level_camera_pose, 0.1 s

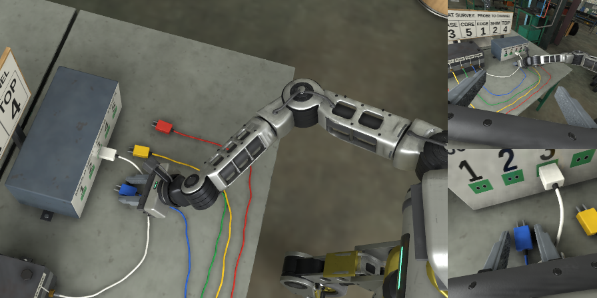R -92 1091 378, -74 64 21, 27 0 96, 39. L 177 735 -93, -45 33 83, 88 -1 48, 110. Camera 1108, 10 91 41, 99 -11 0
R477773345426564521527500596039 L544684227455533583588499548110

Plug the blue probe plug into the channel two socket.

R477773345426564521527500596000
